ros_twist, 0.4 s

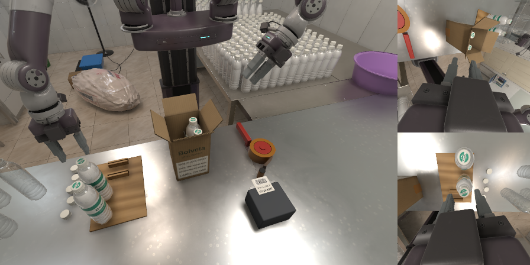R 519 -435 264, 14 2 -99, 18 -98 0, 50. L 469 121 384, 0 -63 -77, -1 -77 63, 30. Base. Camera 952 -189 690, -68 19 -71, 28 96 -1

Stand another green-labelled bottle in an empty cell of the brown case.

right_twist: {linear: {x: 0.000, y: 0.001, z: -0.019}, angular: {x: 0.00, y: 0.00, z: 0.00}}
right_gripper: {position: 0.050}
left_twist: {linear: {x: 0.000, y: 0.000, z: 0.000}, angular: {x: 0.00, y: 0.00, z: 0.00}}
left_gripper: {position: 0.030}
cmd_vel: {linear: {x: 0.000, y: 0.000}, angular: {z: 0.000}}
